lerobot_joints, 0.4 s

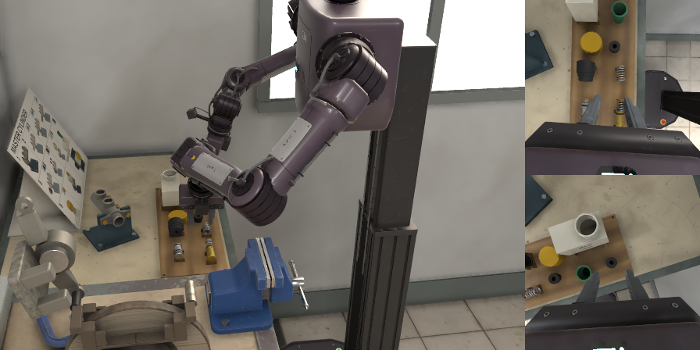R joints -31 52 -1 118 -44 -49 -90, 347 -327 904, 32 -6 -94, -19 -98 0, 45. L joints 45 24 -79 93 -60 -30 47, 371 -47 901, 2 -35 -94, -100 2 -3, 40. Torso joints 891. Base. Camera 422 1439 1880, -12 -86 -49, -99 13 2
{"right_j1.pos": -31.2, "right_j2.pos": 51.8, "right_j3.pos": -0.6, "right_j4.pos": 118.3, "right_j5.pos": -44.0, "right_j6.pos": -49.0, "right_j7.pos": -90.1, "right_grip.pos": 41, "left_j1.pos": 44.6, "left_j2.pos": 24.0, "left_j3.pos": -79.0, "left_j4.pos": 93.5, "left_j5.pos": -59.6, "left_j6.pos": -30.4, "left_j7.pos": 47.5, "left_grip.pos": 36, "t1.pos": 891.4, "forward.pos": 0.0, "left.pos": 0.0, "turn_left.pos": 0.0}

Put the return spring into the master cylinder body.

{"right_j1.pos": -31.1, "right_j2.pos": 51.7, "right_j3.pos": -0.7, "right_j4.pos": 118.3, "right_j5.pos": -44.1, "right_j6.pos": -49.1, "right_j7.pos": -90.1, "right_grip.pos": 41, "left_j1.pos": 41.8, "left_j2.pos": 19.6, "left_j3.pos": -80.3, "left_j4.pos": 89.9, "left_j5.pos": -56.2, "left_j6.pos": -33.1, "left_j7.pos": 49.3, "left_grip.pos": 36, "t1.pos": 891.4, "forward.pos": 0.1, "left.pos": 0.0, "turn_left.pos": 0.0}
